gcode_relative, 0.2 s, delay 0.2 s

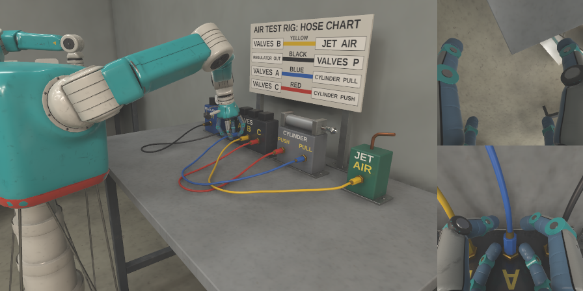R 620 -239 55, 20 -7 -98, 90 40 16, 38, tips 0 -26 123, 25 0 123, 0 25 123, -25 0 123. L 370 326 171, 0 0 -100, 0 -100 0, 126, tips 0 73 123, 73 0 123, 0 -73 123, -73 0 123. Base. Camera -329 -869 385, 77 56 -31, 59 -81 -1

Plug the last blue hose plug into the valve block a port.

T1 G91 G1 X0.0 Y0.0 Z0.0 A0.0 B0.0 C0.0 S41.4
